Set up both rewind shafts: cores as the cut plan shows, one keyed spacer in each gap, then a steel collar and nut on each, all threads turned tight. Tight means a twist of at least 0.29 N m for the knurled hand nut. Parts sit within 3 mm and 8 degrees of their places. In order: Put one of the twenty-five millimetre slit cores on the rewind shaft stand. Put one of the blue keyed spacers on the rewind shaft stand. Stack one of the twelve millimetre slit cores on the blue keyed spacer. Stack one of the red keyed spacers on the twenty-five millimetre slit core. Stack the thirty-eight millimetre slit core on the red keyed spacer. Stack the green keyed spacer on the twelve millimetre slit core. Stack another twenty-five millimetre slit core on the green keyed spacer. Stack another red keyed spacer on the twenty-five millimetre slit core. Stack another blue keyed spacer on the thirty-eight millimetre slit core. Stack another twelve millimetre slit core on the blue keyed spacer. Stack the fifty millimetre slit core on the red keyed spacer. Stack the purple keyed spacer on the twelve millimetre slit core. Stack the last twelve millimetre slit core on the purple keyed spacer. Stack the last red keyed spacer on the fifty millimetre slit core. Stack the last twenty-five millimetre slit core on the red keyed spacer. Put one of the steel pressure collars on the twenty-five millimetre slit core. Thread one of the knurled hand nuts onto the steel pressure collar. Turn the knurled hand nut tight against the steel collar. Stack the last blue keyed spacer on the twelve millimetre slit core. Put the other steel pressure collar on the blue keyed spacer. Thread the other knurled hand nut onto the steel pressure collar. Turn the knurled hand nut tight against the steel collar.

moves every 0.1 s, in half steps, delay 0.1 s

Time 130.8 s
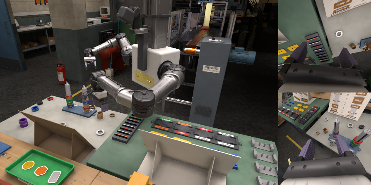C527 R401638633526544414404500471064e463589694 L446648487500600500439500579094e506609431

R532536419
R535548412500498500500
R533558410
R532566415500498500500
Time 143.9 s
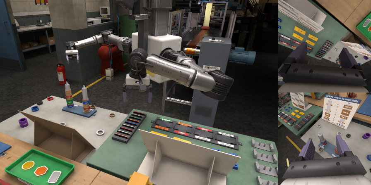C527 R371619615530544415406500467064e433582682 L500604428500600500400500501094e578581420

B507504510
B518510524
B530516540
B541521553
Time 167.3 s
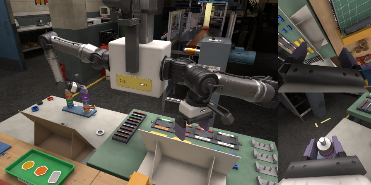C527 R398668587581544539543500410044e360567554 L545604374500600500412500452094e617581405

hold
hold
R500500500
hold
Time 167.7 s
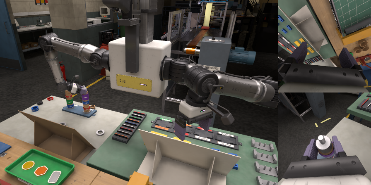C527 R398670587581544539543500410048e360569555 L545604374500600500412500452094e617581405

hold
hold
hold
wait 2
R474484488 L522500514500516500500
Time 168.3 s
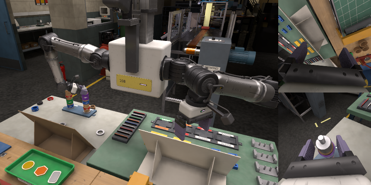C527 R398670587581544539543500410064e360569555 L545604374500600500412500452094e617581405

R446468476 L546500529500532500500
R425448467 L568500542500544500500
R426434466 L578500549500550500500
R442412475 L586498552500552500500
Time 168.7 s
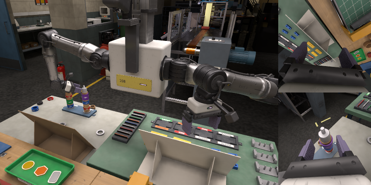C527 R387662582581544539543500410064e360563554 L555603380500600500403500474094e624581412

R467396488 L587500554501552498500
R478388504 L587500554501552498500
R475388517 L586500552501550498500
R471388526 L582498550500544500500
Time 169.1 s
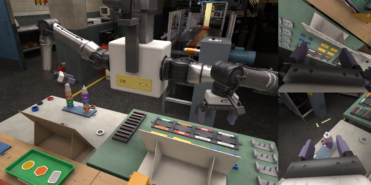C527 R379641580581544539543500410064e366546551 L572603391500600500401500511094e636582431

R468390531 L577498547500540500500e537510596
R464392533 L563500539500532500500
R461394533e533450485 L546500529501522498500
R460394535e529458487 L525500516501512498500
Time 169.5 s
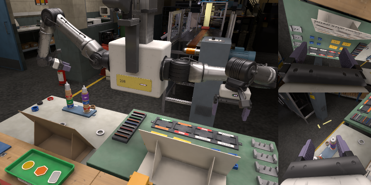C527 R373619586581544539543500410064e374531549 L587603400500600499407500536094e644584451

R457396535e525464489
R457396538e522472494
R457396538
R457398538
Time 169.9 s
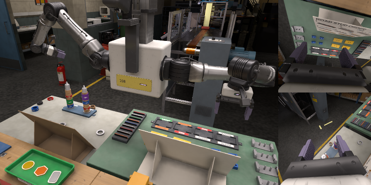C527 R364597593581544538543500410064e380523547 L589603401500600500408500539094e645584455

R459406537
R464426533
R470448528
R481474516
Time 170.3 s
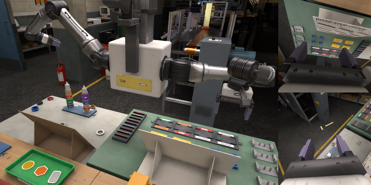C527 R356580600581544538543500410064e383521548 L589603401500600500408500539094e645584455

hold
R500500500
hold
B499500499
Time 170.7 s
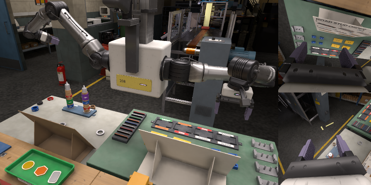C527 R354577601581544539543500410064e382522548 L589603401500600500408500539094e645584454

B493500496
B482500490
B468500483
B455500476
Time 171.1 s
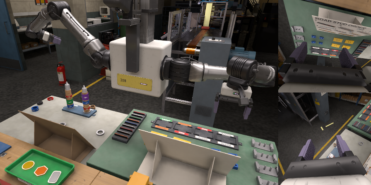C527 R358577607582544537542500409064e384522552 L588603403500600500409500541094e645584455

B445499470
B438498466
B434496464
B433494464
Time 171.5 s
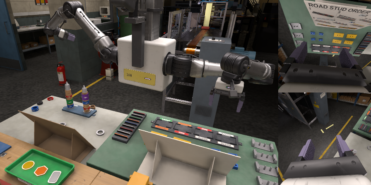C527 R376577641585544530533500406064e396522581 L588603418500600500413500548094e649584463

B435493465
B440492467
B449491471
B459492477
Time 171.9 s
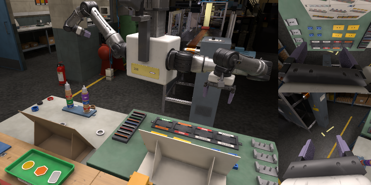C527 R398577678587544522524500403064e412522617 L588603436500600500418500557094e653584475

B471494483
R500502497 L501498496 B484497491
hold
hold
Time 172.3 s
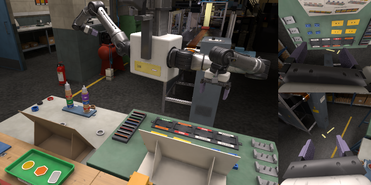C527 R408577694588544518520500402064e421522635 L587603443500600500420500560094e654584481

hold
hold
hold
hold
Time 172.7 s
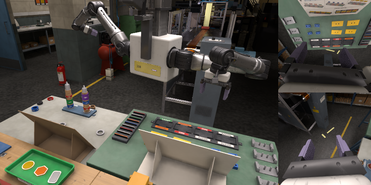C527 R407577693588544518520500402064e421522635 L587603442500600500420500560094e654584480

hold
R500502500 L500502500
R500508500e500508500 L500508500e500508500
R500520500e500520500 L500518500e500520500
R500530500e500532500 L500530500e500532500
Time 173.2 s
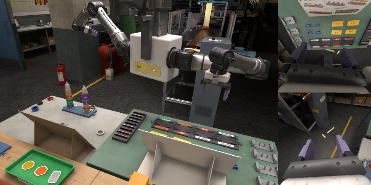C527 R407579693588544518520500402064e421522635 L587604442500600500420500560094e654584481

R500538500e500540500 L500538500e500540500
R500546500e500544500 L500546500e500544500
R500554500e498548503 L500554500e502544504
R500554500e498546503 L500554500e502544504
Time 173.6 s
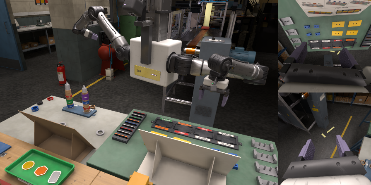C527 R407587693588544518520500402064e421530635 L587613442500600500420500560094e654592481

R500548500e499544502 L500548500e500542503
R500542500e500542500 L500542500e500542500
R500540500e501542498 L500540500e500542500
R500540500e500544500 L500542500e500544500
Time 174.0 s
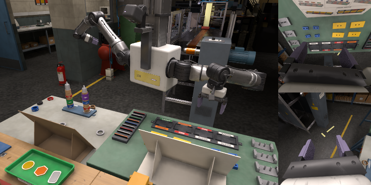C527 R407597693588544518520500402064e421539636 L587623442500600500420500560094e654601481

R500544500e500544500 L500544500e500544500
R500544500e500544500 L500544500e500544500
R500544500e500544500 L500544500e500544500
R500544500e500544500 L500546500e500546500
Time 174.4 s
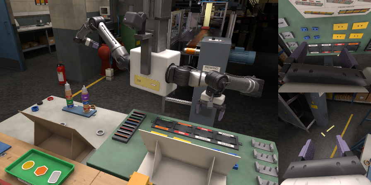C527 R407606693588544518520500402064e421548636 L587632442500600500420500560094e654610481

R500544500e500544500 L500544500e500544500
R500544500e500544500 L500544500e500544500
R500542500e500544500 L500542500e500544500
R500542500e500544500 L500542500e500544500
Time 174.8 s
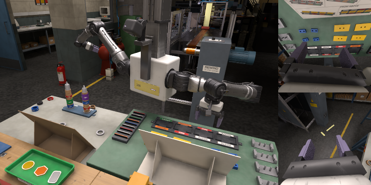C527 R407615693588544518520500402064e421557636 L587641442500600500420500560094e654619481

R500542500e500544500 L500542500e500544500
R500546500e500546500 L500544500e500546500
R500546500e500546500 L500546500e500546500
R500544500e500546500 L500544500e500546500
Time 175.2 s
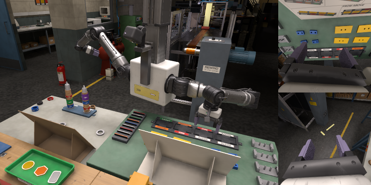C527 R407624693588544518520500402064e421566635 L587650442500600500420500560094e654628481

R500546500e500546500 L500546500e500546500
R500546500e500546500 L500546500e500546500
R500544500e500544500 L500544500e498546499
R500534500e501540498 L500534500e498544496
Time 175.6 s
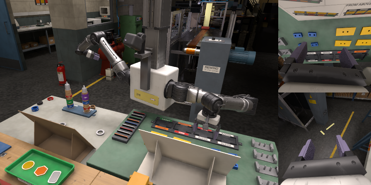C527 R407634693588544518520500402064e421576635 L587659442500600500420500560094e654637481

R500524500e502532497 L500524500e498536496
R500514500e501520498 L500514500e500522497
hold
hold
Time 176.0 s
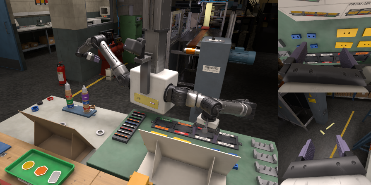C527 R407638693588544518520500402064e421583635 L587664442500600500420500560094e654645480

hold
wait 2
R478506494500480500504
R455512487500460500500
R434516479500442500500
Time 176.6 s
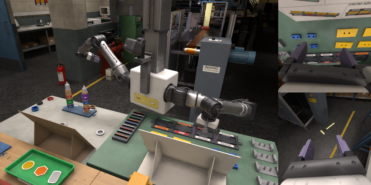C527 R406638693587544522524500403064e421582634 L587664443500600500420500560094e654645480

R423518476500434500500
R417522474500430500500e491486461
R413528474500430500500e489488465
R410534471500430500500e490494470
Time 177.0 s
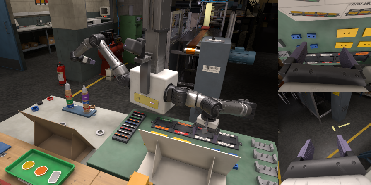C527 R391642688570543557564500423068e420579627 L587664442500600500420500560094e654645480

R406540469499430502500e489498477
R406548466499430502500
R403550464499430502500
R399556461500430500500
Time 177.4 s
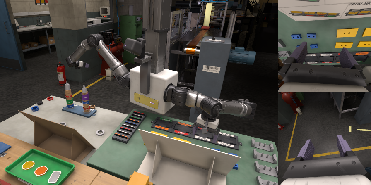C527 R372650681534544583593500462068e417579622 L587664442500600500420500560094e654645480

R398558460500430500500
R398560460500428500500
R397562457499428502500
R397564457499430502500
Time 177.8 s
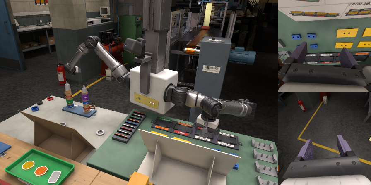C527 R351661673490544589599499511068e412583621 L587664442500600500420500560094e654645480

R397566455499430502500
R398566453500432500500
R401566453500434500500
R403568454499436502500
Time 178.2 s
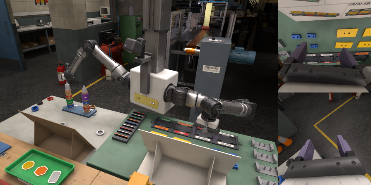C527 R330674663449544574582499557068e406591624 L587664442500600500420500560094e654645481

R404570455499438502500
R407572454499442502500
R412574458500446503500
R418582463500454503500
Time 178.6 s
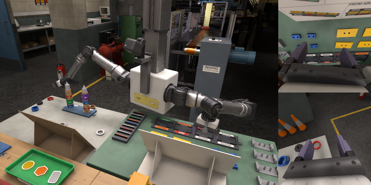C527 R311688653423545546551500586068e401607633 L587664442500600500420500560094e654645481

R430584471500462500500
R447576484500476500500
R465560494500486503500
R482536501
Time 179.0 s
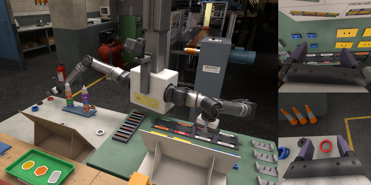C527 R296705646414545524526500596068e397629640 L587664442500600500420500560094e654645481

hold
hold
hold
hold
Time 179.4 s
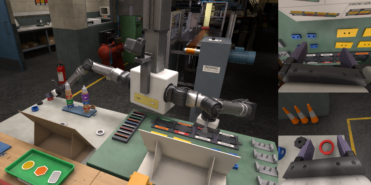C527 R294709646413544521524500597068e397636642 L587664442500600500420500560094e654645481

hold
R498512503500500500497
R493524502
R490532503
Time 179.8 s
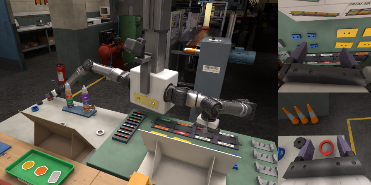C527 R294710647413544521524500597067e397637642 L587664442500600500420500560094e654645481

R493532502
R493528502
R494520501500500500477
R496510502
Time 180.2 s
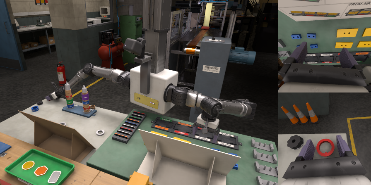C527 R292716647413544522524500597061e397646643 L587664442500600500420500560094e654645481

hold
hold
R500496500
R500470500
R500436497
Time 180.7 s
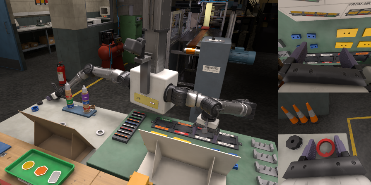C527 R292717647413544522524500597053e397647643 L587664442500600500420500560094e654645481

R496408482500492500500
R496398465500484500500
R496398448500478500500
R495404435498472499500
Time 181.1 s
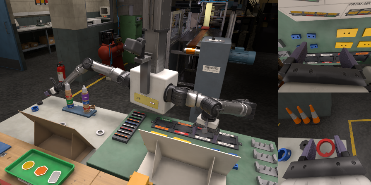C527 R291701644411543517519500598054e397631641 L587664442500600500420500560094e654645481

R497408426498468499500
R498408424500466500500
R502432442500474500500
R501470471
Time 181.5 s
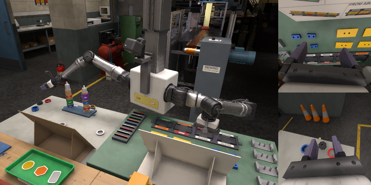C527 R291681629410544498498500600042e401617640 L587664442500600500420500560094e654645481

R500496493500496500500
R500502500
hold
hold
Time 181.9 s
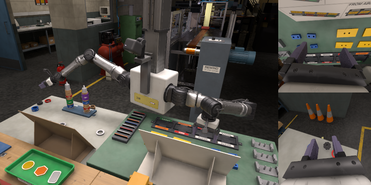C527 R291677626410544493492500600042e402615641 L587664442500600500420500560094e654645481

R507522518500500500526
R515548533
R521576543500498500500
R518592540
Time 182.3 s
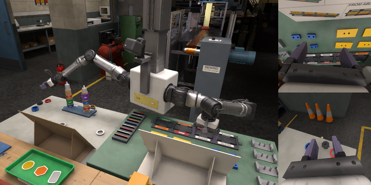C527 R292682629410544493492500600042e403618644 L587664442500600500420500560094e654645481

R509602529
R499596519
R491580509
R488558503500500500500
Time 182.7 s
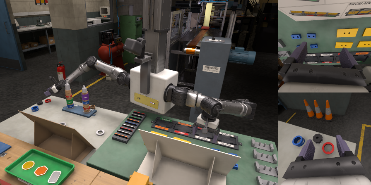C527 R295701635411544492491500600068e403635650 L587664442500600500420500560094e654645481

R490532503
R496512502
hold
hold
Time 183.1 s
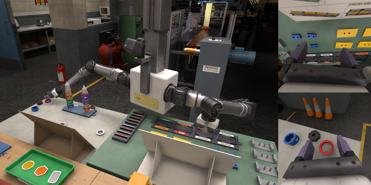C527 R293709636410544491491500600068e400642648 L587664442500600500420500560094e654645481

R497510500500502500497
R493522500500504500500
R491530499500506500500
R490530500500508500500
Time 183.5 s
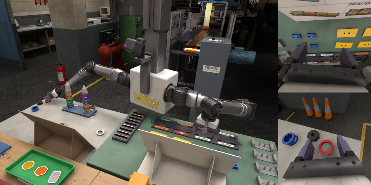C527 R292711636410544493492500600068e400644647 L587664443500600500420500560094e654645481

R492526501
R493520500500502500477
R497510500
hold
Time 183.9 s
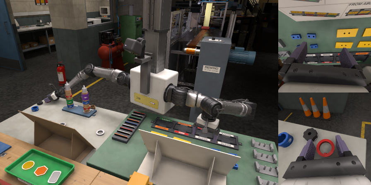C527 R290716636410544496495500600057e398649645 L587664442500600500420500560094e654645481

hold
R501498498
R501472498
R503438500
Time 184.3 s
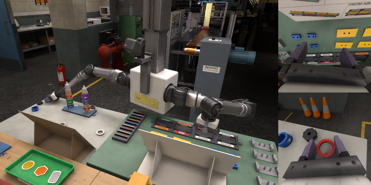C527 R290717636410544496495500600053e398649645 L587664442500600500420500560094e654645481

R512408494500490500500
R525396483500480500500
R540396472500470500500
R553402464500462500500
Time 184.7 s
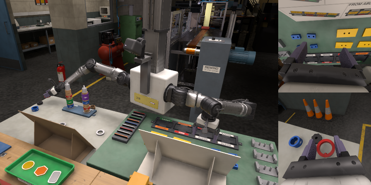C527 R293701634411544490489500599053e402636650 L587664442500600500420500560094e654645481

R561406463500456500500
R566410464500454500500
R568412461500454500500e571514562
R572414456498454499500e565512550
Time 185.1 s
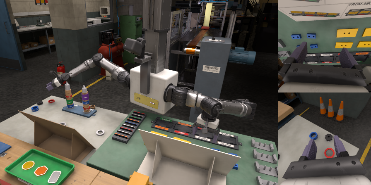C527 R305681627417544466462500593047e416630662 L587664442500600500420500560094e654645481

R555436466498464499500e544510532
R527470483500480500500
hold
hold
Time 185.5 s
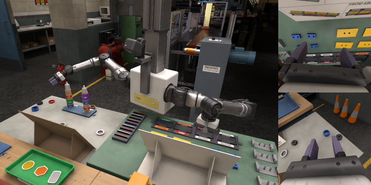C527 R315668621427544448442500581042e425631669 L587664443500600500420500560094e654645481

hold
R488522513507494490526
R474546528514488481500
R464572536518484476500
